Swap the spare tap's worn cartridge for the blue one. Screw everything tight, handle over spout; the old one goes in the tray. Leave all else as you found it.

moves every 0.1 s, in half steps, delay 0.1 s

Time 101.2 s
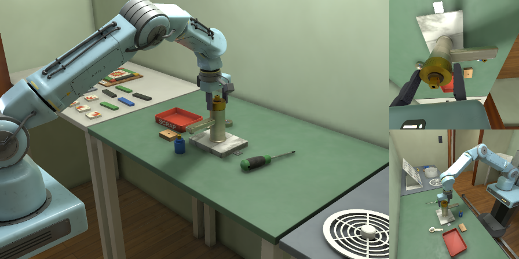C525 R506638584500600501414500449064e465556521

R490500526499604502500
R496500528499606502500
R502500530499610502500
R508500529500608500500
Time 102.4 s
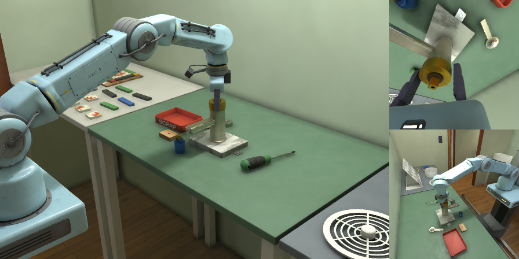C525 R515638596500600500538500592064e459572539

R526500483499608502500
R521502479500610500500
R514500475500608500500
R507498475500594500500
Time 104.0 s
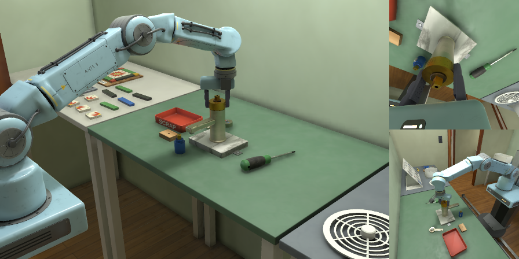C525 R519638589500600501600500502052e457568539

R497500518500416500500
R492498521500398500500
R486498519500392500500
R483498516501392498500
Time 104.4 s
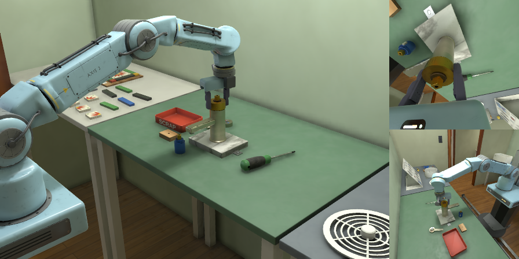C525 R517638593500600500579500562052e458571539

R480498513501390498500
R477498508501388498500
R474498503502386499500e503470482
R476498497502388499500e507468477
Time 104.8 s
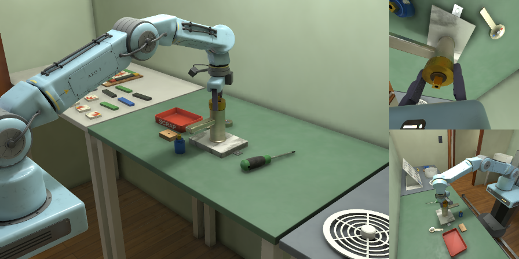C525 R513638595500600500506500600052e458567537

R476498491502386499500
R479498487502386501500
R482498482502388501500
R485498479502388501500
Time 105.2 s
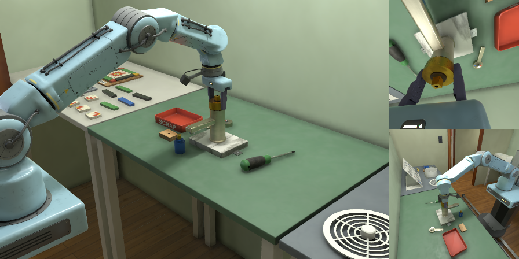C525 R508638593500600500428500569052e460561532

R490498476502390501500
R497498476502394501500
R501498475502394501500
R507498477500396500500
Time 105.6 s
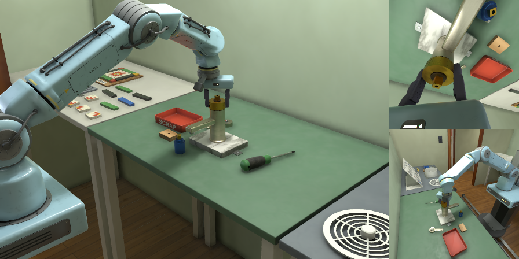C525 R506638588500600500400500493052e463557525

R511498478500398500500
R514498481500400500500e526506468
R517498484500404500500e530514469
R520498489502406501500
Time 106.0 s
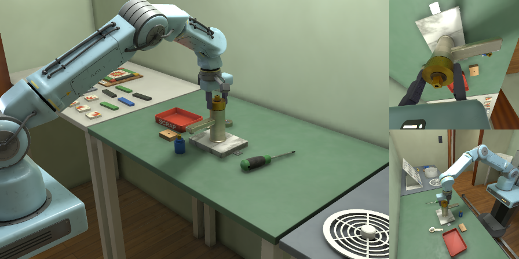C525 R508638584500600500433500426052e468558519

R521498492502404501500e525522478
R522498496501402498500e535540473
R523498499502406499500e540550470
R518498501502428501500e524536484
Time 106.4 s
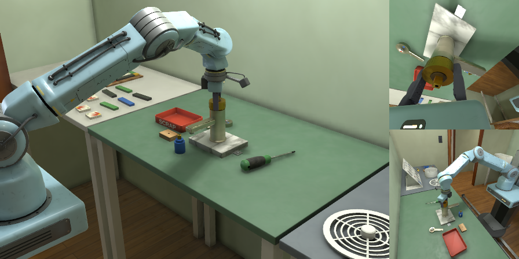C525 R512638582500600500502500400052e475566513

R514498502502452501500e509518497
R508498500502474501500
hold
hold
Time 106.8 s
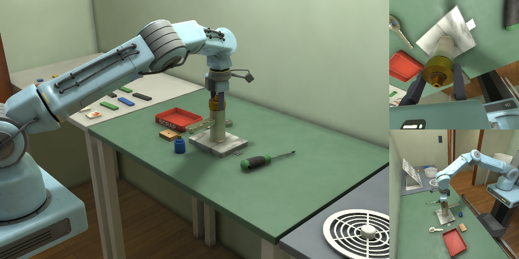C525 R514638582500600499533500406052e476569513

R502498501502502501512
hold
hold
hold
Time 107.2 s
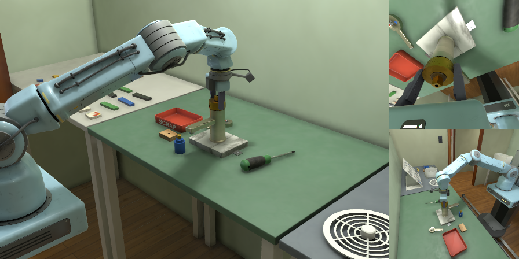C525 R515638582500600500533500405064e476568513

hold
R501500496
R500500494500508500500
R494500492500528500500
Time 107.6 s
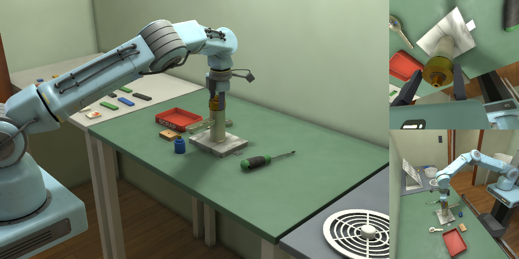C525 R515638582500600500530500405064e476568512

R488500492500552500500
R480500496500574500500e482466505
R475500501499588502500e463452525
R473500507498594501500e450448541
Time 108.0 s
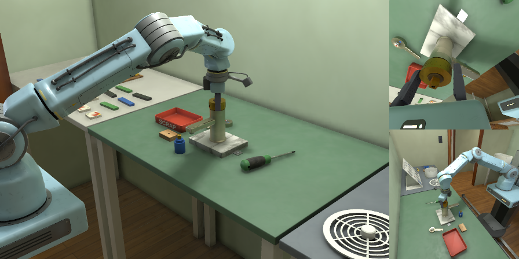C525 R510638581499600500470500405064e472561514

R476500510498596499500e452458542
R479500515500598500500e463474533
R482498520500598500500e473488527
R485500523500602500500
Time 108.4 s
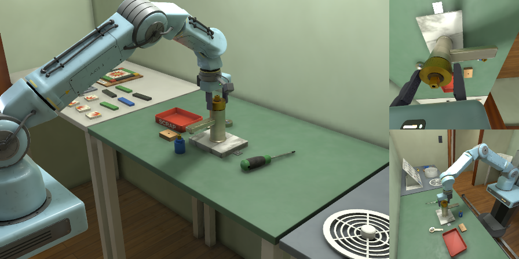C525 R506638584500600500418500442064e464555522

R488500528500604500500
R494500527500606500500
R500500529499606502500
R506500529499610502500
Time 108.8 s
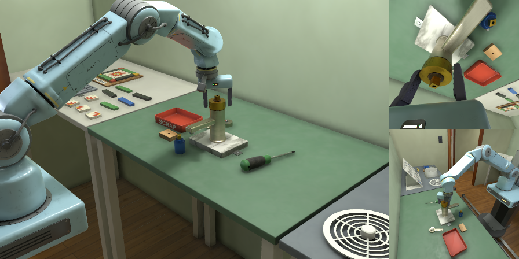C525 R505638590500600501402500520064e459557529

R511502526498608501500
R516502524498612501500
R521500521500610500500
R527500514500610500500
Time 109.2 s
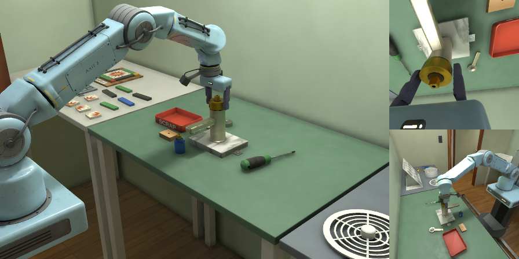C525 R508638595500600500450500586064e456563537

R529500509500608500500
R530502503500608500500
R530502496499610502500
R530500490499610502500
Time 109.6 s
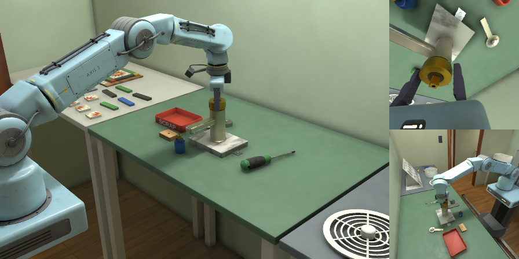C525 R515638596500600500530500596064e457571540

R525500485500612500500
R521500479500610500500
R518500476499606502500
R514502475499598502500
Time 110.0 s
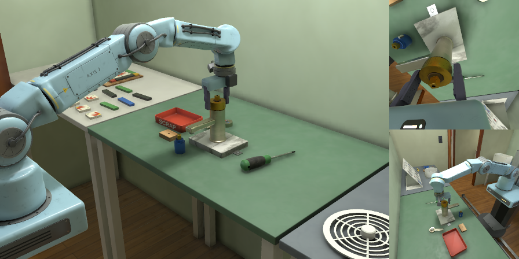C525 R519638592500600500591500542064e458573540

R504500478500584500500e495478494
R496498484498562499500e493478496
R494500492500532500500
R495502496500510500460
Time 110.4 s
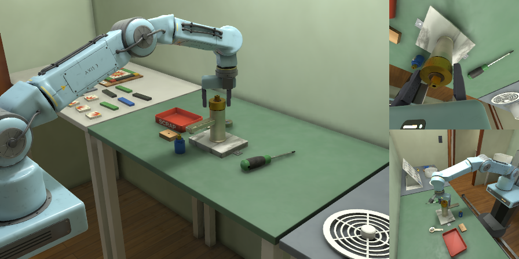C525 R520638588500600500600500496064e456569540

R496500499500502500460
R498498501500500500460
R499500502500498500460
R502500501500498500460
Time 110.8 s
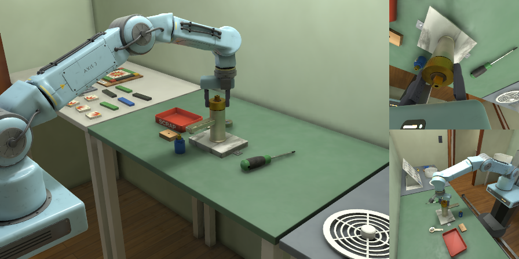C525 R519638588500600500600500495052e456568540

R502500501500500500490
R502500501500496500490
R503500505500478500490
R501500511500456500500
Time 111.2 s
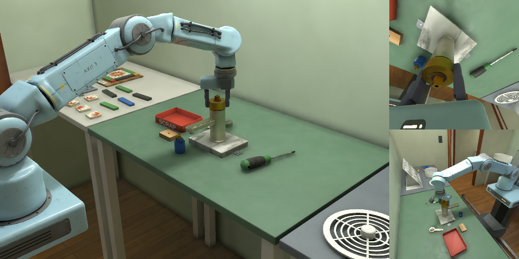C525 R519638589500600500600500502051e456568540

R497498516501428498500
R494498521501404498500
R488498519501396498500
R485498516502394499500
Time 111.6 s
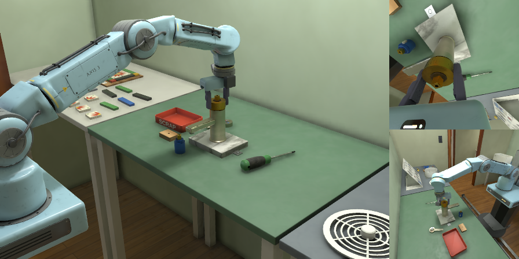C525 R517638593500600500577500563051e457571540

R481498513502390499500
R478498510502390499500
R475498505502388499500
R475498501502384499500
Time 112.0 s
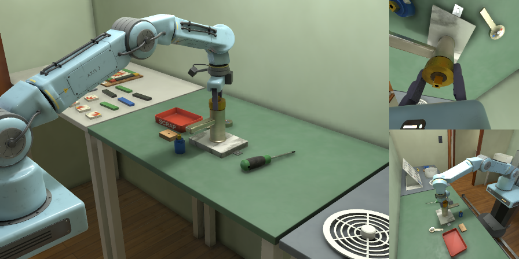C525 R513638595500600499503501600051e457568539

R477498493502388499500
R476498489502386501500
R482498484502390501500
R483498480502388501500
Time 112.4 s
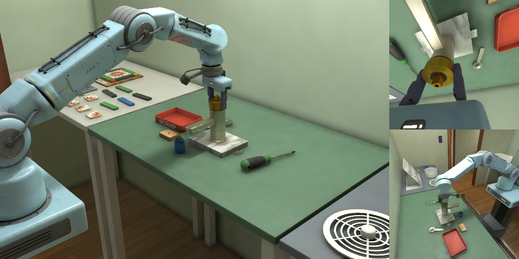C525 R508638593500600499426501567051e458561534

R490498478502390501500
R495498475502392501500
R499498475502394501500e525486459
R503498476502394501500
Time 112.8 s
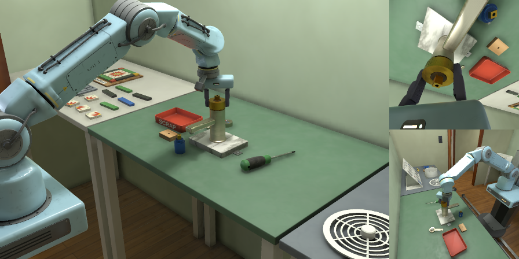C525 R506638588500600500400500490051e461557527

R509498478502394501500
R513498479500394500500
R518498482500396500500
R519498487500402500500e526516474
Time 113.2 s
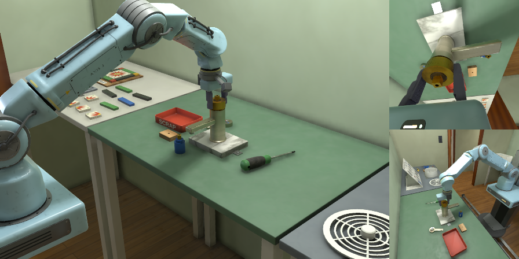C525 R508638583500600500439500421051e466557520

R519498491500404500500e539530466
R523498494500402500500e547546460
R521498498502408501500e543552467
R519498499502426501500e526538483
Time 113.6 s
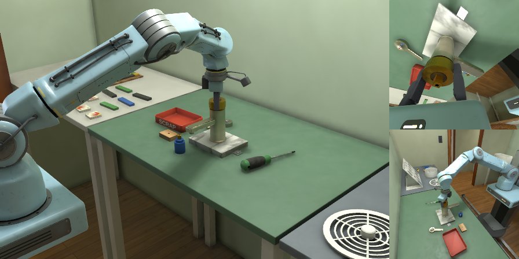C525 R513638582500600500507500400051e475566513

R514498502500446500500e509522497
R508498500502470501500e504510499
Re502502499
hold
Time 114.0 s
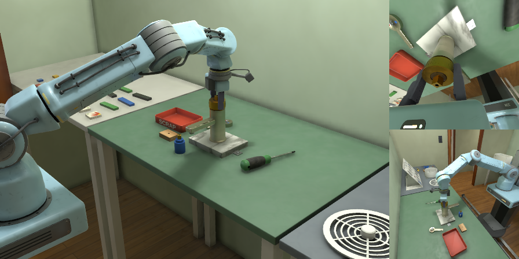C525 R514638582500600500533500406051e476569513

hold
R502498499500502500512
hold
hold
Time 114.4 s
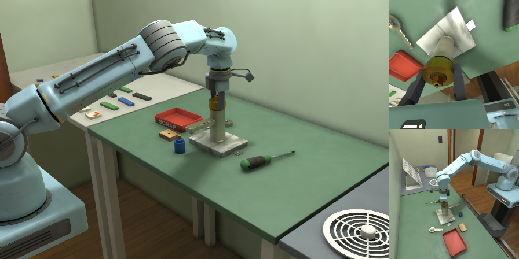C525 R515637582500600500532500405063e476568513

hold
hold
R499500498
R499500496502504501500
R496500493502524501500
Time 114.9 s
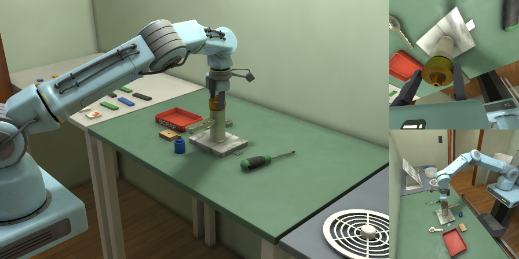C525 R515637582500600500531500405064e476568512

R490500491500548500500
R480500496498568499500e486472504
R475500501499586502500e469456520
R473500507499596502500e454448536
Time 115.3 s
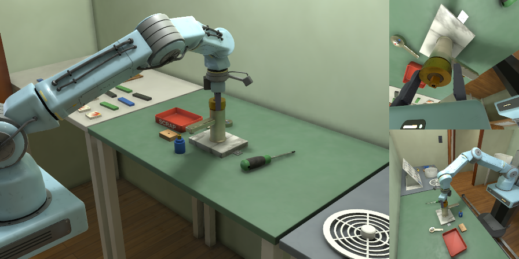C525 R511638581499600500482500402064e473562513

R476498510500596500500e450454541
R477500514500596500500e461470534
R480500517500598500500e473486527
R485500521498598499500
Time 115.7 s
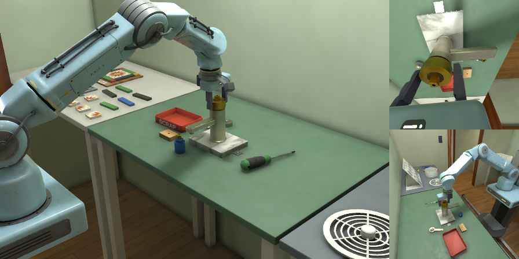C525 R506638584500600501420500440064e464555521

R488500526498600501500
R491500529499604502500
R500500527500606500500
R506500529500608500500
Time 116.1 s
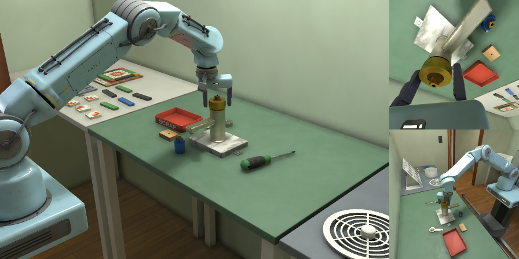C525 R505637589500600500401500515064e460556528

R510500528500610500500
R515502525499610502500
R521500521499610502500
R525502516498612499500
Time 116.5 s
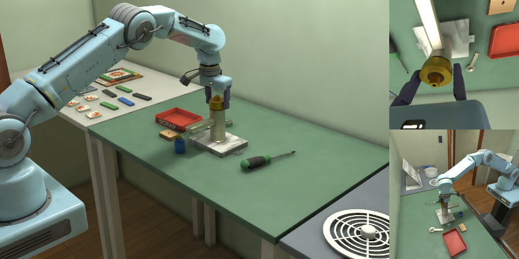C525 R508637595499600501445499583064e457563536

R528500510498612499500
R530500505500610500500
R532502497500610500500
R528502492499608502500
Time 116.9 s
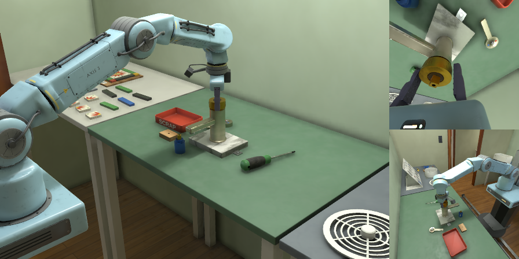C525 R515637596500600500527500596064e457571540

R525500485499610502500
R525500480500610500500
R519500477500608500500
R512500474500602500500e502480492
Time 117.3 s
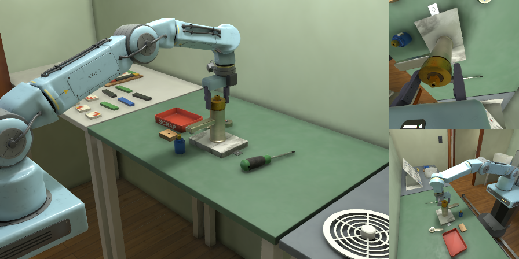C525 R519637592500600500589500546064e458573540

R505500476500588500500
R499500483500566500500
R494500492500538500500
R495500496500512500460
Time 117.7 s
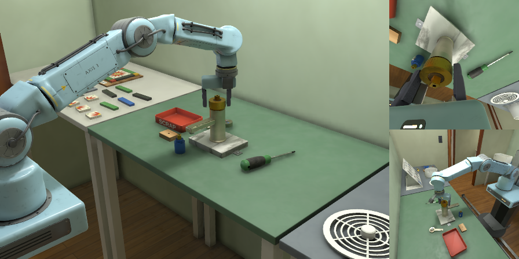C525 R519637588500600500600500495064e457568539

R496500499500502500460
R498500499500500500460
R500500500500500500460
R502500501500498500490
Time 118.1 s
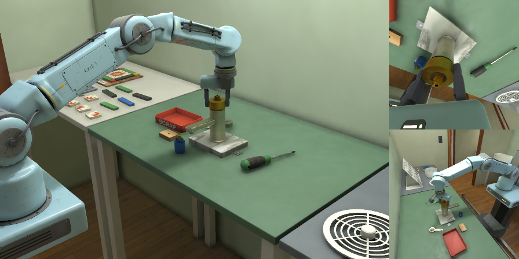C525 R519638588500600500600500495052e456568539

R502500501500498500490
R502500501500498500490
R501498504500482500500
R500498508500462500500
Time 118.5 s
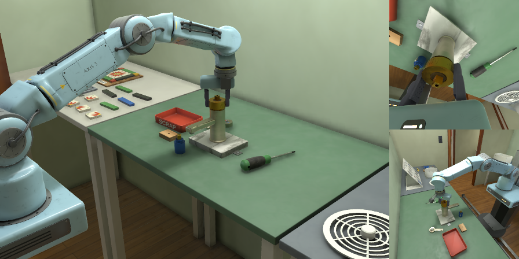C525 R519638589500600500600500501052e456568539

R498498514500434500500
R494498519500408500500
R490498520500396500500
R484498518501394498500
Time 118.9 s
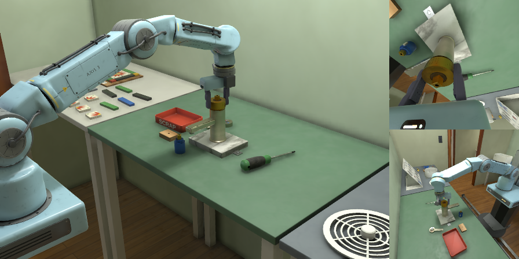C525 R517638592500600500580500560052e458571539

R481498513502392499500
R478498510502386499500
R475498505502388499500
R475498501502388499500
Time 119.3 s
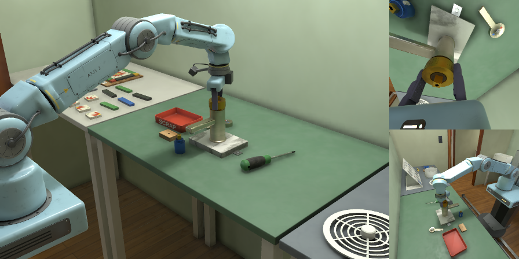C525 R512637595500600500498500600052e457568538

R475498494502386501500
R476498489502386501500
R480498484502388501500
R483498480502388501500
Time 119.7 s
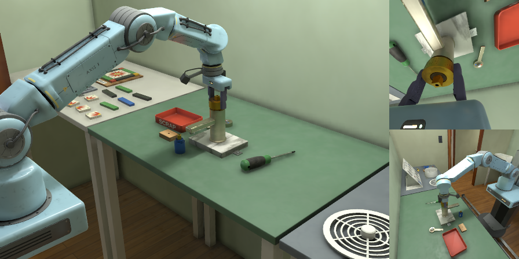C525 R508637593500600499430500571052e458561534

R488498478502388501500e520474460
R493498475502390501500
R499498475502390501500
R503498476502394501500
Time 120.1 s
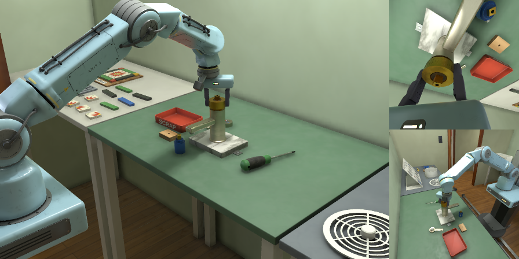C525 R506637588500600500400500493052e462557526

R509498478502396501500
R513498479502398501500
R514498481500400500500
R517500486500402500500e526516474
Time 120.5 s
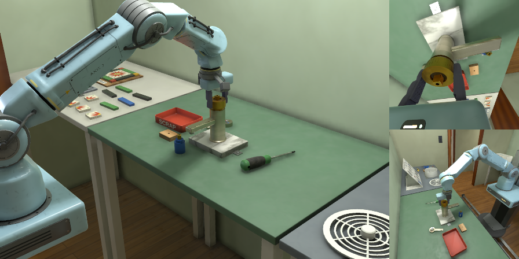C525 R508637584500600500434500425052e466556520

R519502491500404500500e539534466
R521500494500402500500e547548460
R522500496501402498500e546556464
R521500500502418499500e532546476
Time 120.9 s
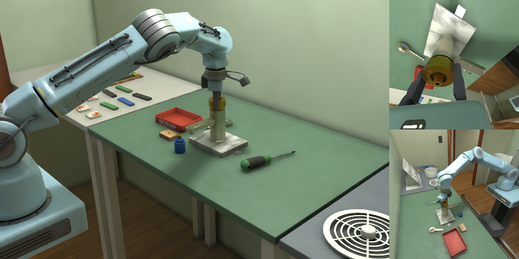C525 R512637582500600500502500400052e475566512

R516500501502438501500e514526494
R510498501500462500500e503510503
hold
hold
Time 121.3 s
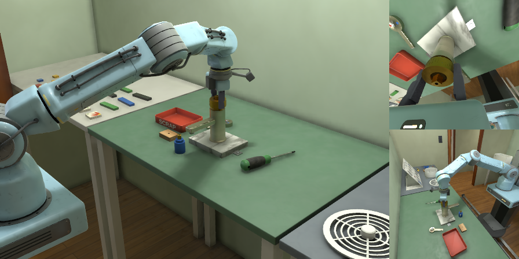C525 R515637582500600501532501405052e477569512

hold
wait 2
R498502501
hold
hold
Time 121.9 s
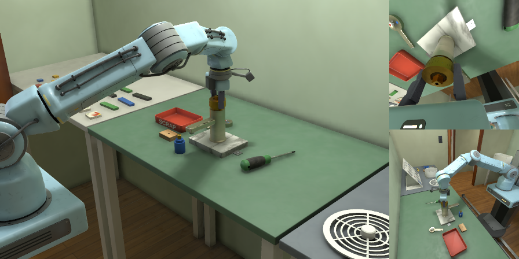C525 R514637582500600500532500405052e477569512

hold
R500496500
R500492500
R500482500
R501472498
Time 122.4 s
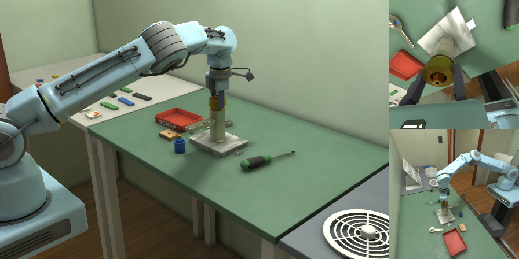C525 R514636582500600500532501405052e476568512

R499454496
R500442487500502500500
R496446465500506500500
R495460440500510500500
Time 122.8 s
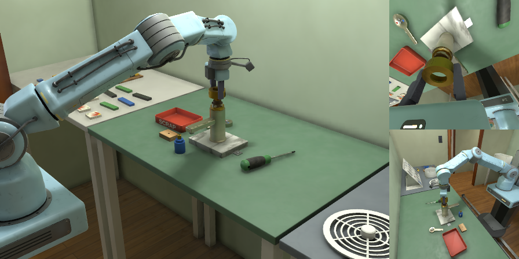C525 R514626580500600501531501405052e475560508

R494488417500514500500e512458416
R491518403499516502500e516470403
R490548401499516502500e517484407
R489568409500516500500e517500422
